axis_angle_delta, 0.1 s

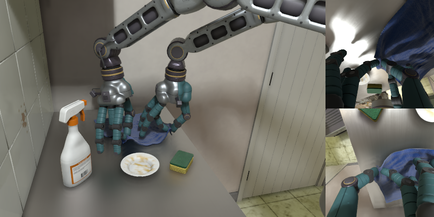R 666 444 57, 10 -2 -100, 36 93 1, 4, tips 0 -18 231, 37 125 232, 0 14 232, -37 125 232. L 693 647 58, -15 -13 -98, 64 -77 0, 3, tips 0 19 231, 37 -124 232, 0 -12 232, -37 -124 232. Camera -133 973 553, 78 -48 -39, -50 -86 5

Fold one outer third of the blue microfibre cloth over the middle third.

right position: -2.0 -0.4 0.1; rotation: -0.14 0.99 0.02 0.7; gripper: 0.0; thumb: 0.0 0.5 -0.2; index: 0.0 0.0 0.0; middle: 0.0 -0.6 -0.2; ring: 0.0 0.0 0.0
left position: -1.9 0.2 0.0; rotation: -0.15 0.97 0.19 0.3; gripper: 0.0; thumb: 0.0 -0.5 -0.2; index: 0.0 0.0 0.0; middle: 0.0 0.6 -0.2; ring: 0.0 -0.1 0.0
